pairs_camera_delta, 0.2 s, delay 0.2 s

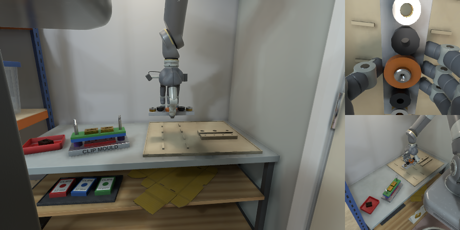R -6 -20 719, -1 96 27, -13 -27 95, 49, tips 0 -37 175, 30 35 177, 0 35 178, -30 35 178. Camera 292, 1 -97 -25

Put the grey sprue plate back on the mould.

position x=-45 y=-31 z=-22 rotation rx=-0.2 ry=-2.9 rz=-1.2 grip=-15 thumb thumb_x=+0 thumb_y=+30 thumb_z=-10 index index_x=+0 index_y=-16 index_z=-4 middle middle_x=+0 middle_y=-15 middle_z=-4 ring ring_x=+0 ring_y=-17 ring_z=-4
